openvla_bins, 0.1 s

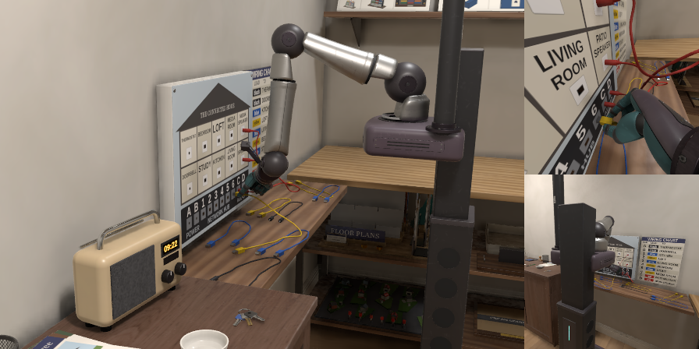R -64 60 1925, -62 65 44, 34 -29 89, 2, tips 15 34 124, 16 58 126, 7 45 63, -10 43 56, -22 42 51. Base. Camera 624, 1 -97 -24

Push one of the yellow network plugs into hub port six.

127 128 128 128 128 128 0 128 128 128 128 128 128 128 128 128 128 128 128 128 128 128 128 128 128
